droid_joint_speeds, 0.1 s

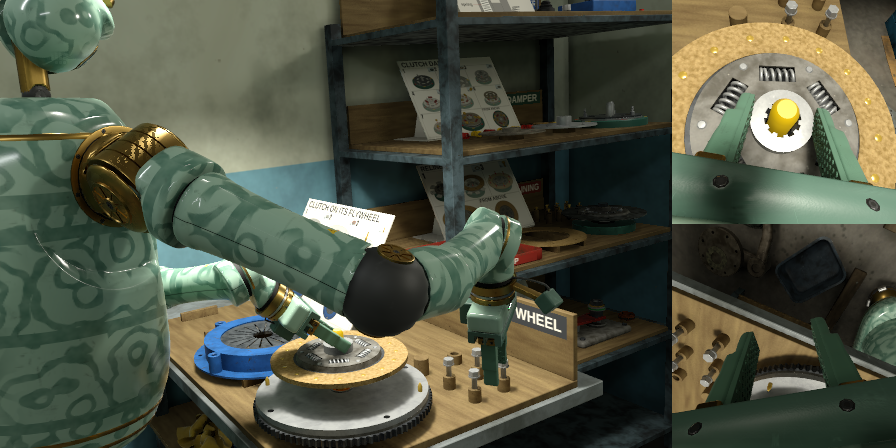R joints 31 65 -30 92 98 -93 -66, 462 -456 160, 20 10 -98, -94 -28 -22, 45. L joints 42 -3 -78 92 22 -87 -98, 429 -165 154, 66 -37 -65, -49 -87 -1, 49. Torso joints 414. Base. Camera -384 -945 577, 72 67 -19, 67 -74 -7

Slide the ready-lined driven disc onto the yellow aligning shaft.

[0.00, 0.00, 0.00, 0.00, 0.00, 0.00, 0.00, 0.59, -0.01, 0.00, -0.03, -0.06, -0.04, 0.07, 0.01, 0.65, 0.000, 0.000, 0.000, 0.00]
